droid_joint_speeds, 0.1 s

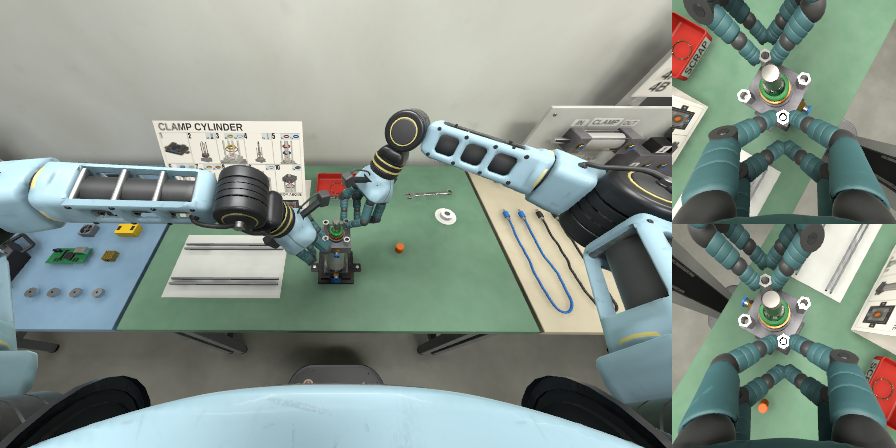R joints 82 35 -84 94 106 -78 27, 446 -40 193, -21 39 -90, 87 49 1, 7, tips 18 -12 130, 19 11 130, -19 5 128, -19 -5 128. L joints 97 48 -103 133 -104 57 -62, 379 40 191, 21 -39 -90, -88 -48 0, 7, tips 19 11 129, 19 -13 131, -19 -5 128, -19 5 128. Torso joints 781. Base. Head 0 54. Camera 126 0 621, 58 0 -81, 0 -100 0

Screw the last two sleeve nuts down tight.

[0.00, 0.03, -0.01, 0.08, -0.06, 0.05, 0.13, 0.99, 0.000, -0.081, 0.021, 0.000, 0.130, 0.050, 0.000, 0.100, 0.040, 0.000, -0.080, 0.040, 0.00, -0.01, -0.01, -0.04, 0.07, -0.03, -0.13, 1.00, 0.000, 0.069, 0.020, 0.000, -0.121, 0.050, 0.000, -0.090, 0.030, 0.000, 0.090, 0.030, 0.000, 0.000, 0.000, 0.00, 0.00, 0.00]
